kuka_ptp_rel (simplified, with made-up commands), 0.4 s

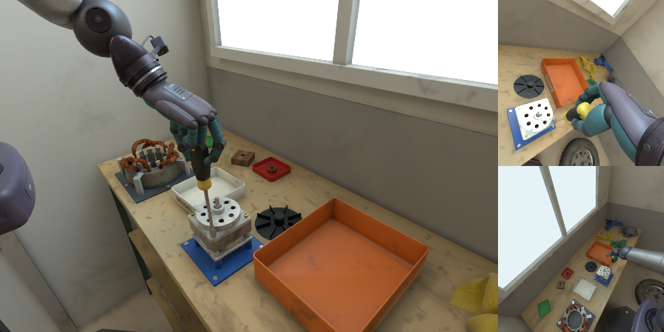R joints 8 10 -26 121 -23 16 40, 417 -246 1124, 0 2 -100, 62 -78 -2, 24, tips 15 27 125, 23 67 125, 6 65 125, -10 43 56, -22 42 50. Torso joints 800. Base. Camera 221 -652 1360, 51 69 -51, 78 -62 -5

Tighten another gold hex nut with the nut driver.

PTP_REL {A1 -13.00, A2 8.99, A3 -8.68, A4 -7.93, A5 -0.30, A6 21.25, A7 34.86}
GRIP(8.9)
